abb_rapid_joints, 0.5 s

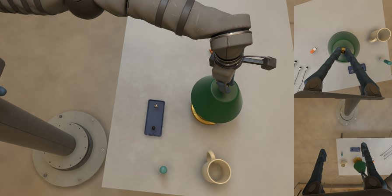R joints 131 31 -80 108 -96 135 -155, 327 -94 521, 0 0 -100, -19 98 0, 124. L joints 99 4 -122 23 -85 84 -30, 805 169 241, 29 -3 -96, -36 -93 -8, 13. Camera 601 -130 874, -6 33 -94, 99 13 -1
T_ROB_R: MoveAbsJ [130.9,31.3,-79.6,107.5,-95.6,134.9,-154.7], vmax, fine, tool0;
T_ROB_R: g_MoveTo 124.0;
T_ROB_L: MoveAbsJ [99.3,3.8,-121.7,22.7,-84.9,83.9,-30.3], vmax, fine, tool0;
T_ROB_L: g_MoveTo 12.6;

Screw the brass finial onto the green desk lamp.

T_ROB_L: MoveAbsJ [99.5,4.8,-120.2,24.5,-86.3,83.2,-100.9], vmax, fine, tool0;
T_ROB_L: g_MoveTo 9.1;
